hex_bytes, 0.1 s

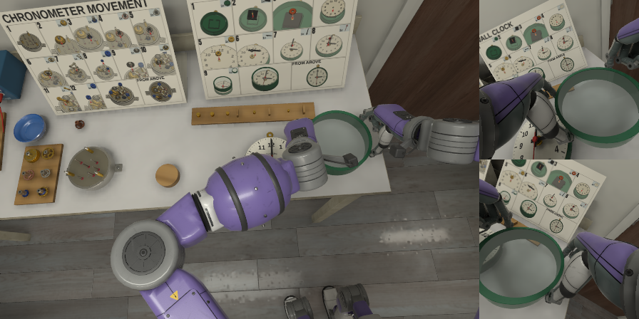R 261 676 286, -20 98 -4, -14 1 99, 52, tips 13 1 124, 14 92 125, 6 44 73, -10 40 65. L 116 676 264, 21 98 3, 14 0 -99, 51, tips 15 -2 124, 15 -92 125, 6 -44 74, -10 -41 66. Base. Camera 777, -7 94 32, 100 8 0

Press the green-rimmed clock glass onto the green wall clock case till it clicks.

8FA81D7E080F7FC7B179C8008008008008008008008008008008008007238167788178067A179E800800800800800800800800800800800800800800800
